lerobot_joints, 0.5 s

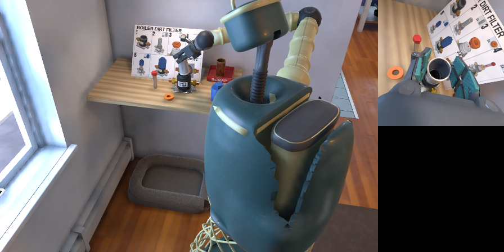R joints 137 64 46 126 53 58 64, 752 -332 210, 78 -6 -62, 8 -98 19, 53. Torso joints 608. Base. Camera -448 789 987, 57 -56 -60, -70 -71 0
{"j1.pos": 136.5, "j2.pos": 63.7, "j3.pos": 45.8, "j4.pos": 126.4, "j5.pos": 53.4, "j6.pos": 57.7, "j7.pos": 64.2, "grip.pos": 47, "t1.pos": 608.1, "forward.pos": 0.0, "left.pos": 0.0, "turn_left.pos": 0.0}

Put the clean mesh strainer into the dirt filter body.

{"j1.pos": 135.7, "j2.pos": 64.9, "j3.pos": 45.9, "j4.pos": 126.1, "j5.pos": 54.1, "j6.pos": 55.5, "j7.pos": 65.0, "grip.pos": 38, "t1.pos": 608.1, "forward.pos": 0.0, "left.pos": 0.0, "turn_left.pos": 0.0}
